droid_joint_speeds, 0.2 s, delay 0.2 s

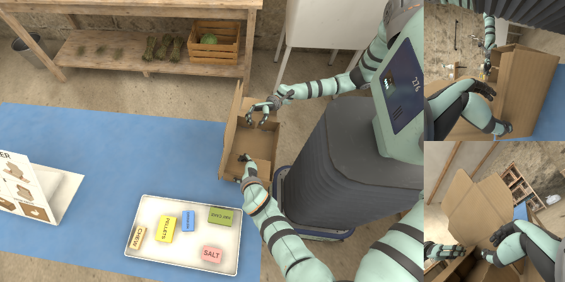R joints -6 11 -13 95 125 -43 -13, 389 -72 876, 10 99 -4, 99 -9 13, 21, tips 19 27 103, 18 61 105, 5 59 105. L joints 65 64 -96 107 11 9 8, 439 126 876, 53 -29 -80, 22 95 -20, 57, tips 13 -6 105, 17 -77 105, 4 -73 105. Torso joints 300. Base. Camera 440 425 1616, 13 -47 -87, -99 -14 -7

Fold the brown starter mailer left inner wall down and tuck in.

[0.00, 0.00, 0.00, -0.01, 0.00, 0.00, 0.00, 0.61, 0.000, 0.000, 0.000, 0.000, 0.000, 0.000, 0.000, 0.000, 0.000, 0.18, -0.16, -0.24, -0.05, 0.11, -0.34, 0.17, 0.43, 0.000, -0.005, 0.000, -0.005, 0.011, 0.000, 0.000, 0.005, 0.000, 0.000, 0.000, 0.000, 0.00]
